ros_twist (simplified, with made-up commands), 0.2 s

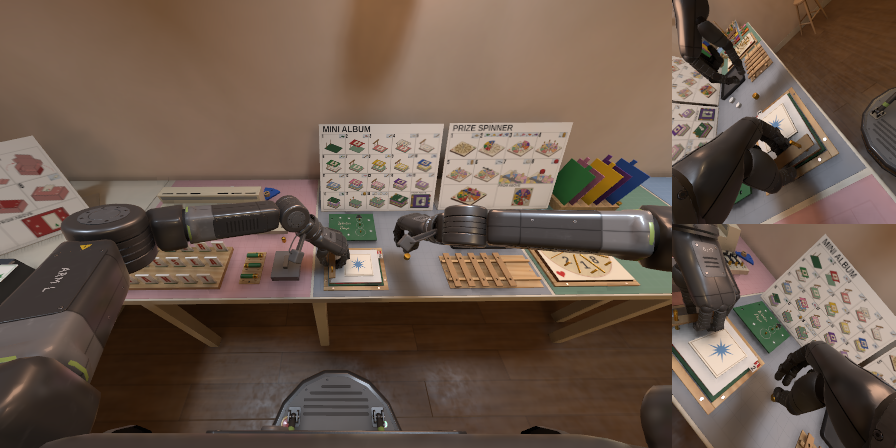R 446 -185 106, 2 -2 -100, 94 33 2, 8, tips 15 36 124, 23 59 125, 6 58 125, -10 40 66, -21 39 59. L 438 13 30, 2 7 -100, -2 100 7, 18, tips 15 -30 125, 24 -61 125, 6 -63 125, -10 -40 66, -22 -39 59. Base. Head 0 47. Camera 84 0 605, 66 0 -75, 0 -100 0

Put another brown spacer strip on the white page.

right_twist: {linear: {x: 0.070, y: -0.112, z: 0.069}, angular: {x: -0.19, y: -0.30, z: 0.73}}
right_gripper: {position: 0.005}
right_thumb: {thumb_x: 0.001, thumb_y: 0.002, thumb_z: -0.001}
right_index: {index_x: 0.000, index_y: -0.003, index_z: -0.005}
right_middle: {middle_x: 0.000, middle_y: -0.008, middle_z: -0.005}
right_ring: {ring_x: 0.000, ring_y: 0.000, ring_z: 0.000}
right_little: {little_x: 0.000, little_y: 0.000, little_z: 0.000}
left_twist: {linear: {x: 0.000, y: 0.000, z: 0.000}, angular: {x: 0.00, y: 0.00, z: 0.00}}
left_gripper: {position: 0.030}
left_thumb: {thumb_x: 0.000, thumb_y: 0.000, thumb_z: 0.000}
left_index: {index_x: -0.003, index_y: -0.016, index_z: 0.001}
left_middle: {middle_x: 0.000, middle_y: 0.005, middle_z: -0.001}
left_ring: {ring_x: 0.000, ring_y: 0.000, ring_z: 0.000}
left_little: {little_x: 0.000, little_y: 0.000, little_z: 0.000}
cmd_vel: {linear: {x: 0.000, y: 0.000}, angular: {z: 0.00}}
head: {pan: 0.00, tilt: 0.00}
